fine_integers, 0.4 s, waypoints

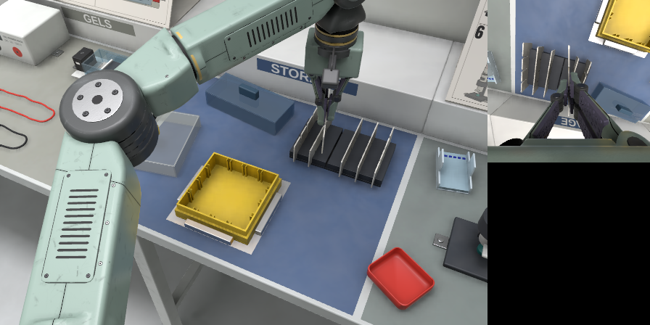R 825 -178 119, 1 0 -100, 0 100 0, 1. Base. Camera 204 -180 676, 64 16 -75, 20 -98 -4
82532,-17771,11933,20,31364,-47,113,0,0,0

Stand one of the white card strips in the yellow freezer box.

77804,-11050,12340,-9001,30077,-11,14,-9,7,1
